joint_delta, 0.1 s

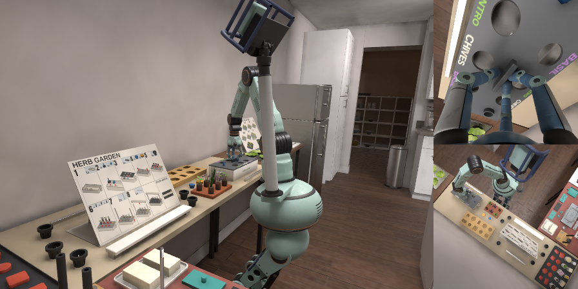R joints 36 19 117 5 38 -42, 325 -258 92, -2 -2 -100, 100 4 -2, 15, tips 0 -20 146, 7 9 145, -12 8 144. Torso joints 275. Base. Camera -456 1254 517, 51 -84 -19, -85 -52 3

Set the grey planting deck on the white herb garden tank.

R500500500500500500524t500495500i520507500m491504502 B500500500
